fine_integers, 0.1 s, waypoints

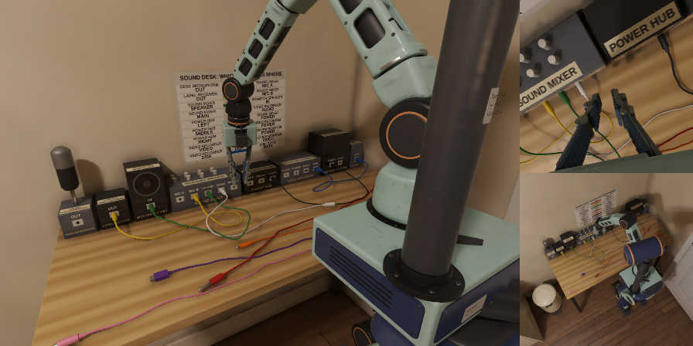R 532 111 99, 17 -4 -99, -25 -97 -1, 23. Base. Camera -237 444 437, 82 -43 -36, -47 -88 -2
53245,11127,9852,30890,-3981,2652,2261,0,0,0

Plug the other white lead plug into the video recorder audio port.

51543,8353,9806,30358,-6379,2643,2260,37,2,-4
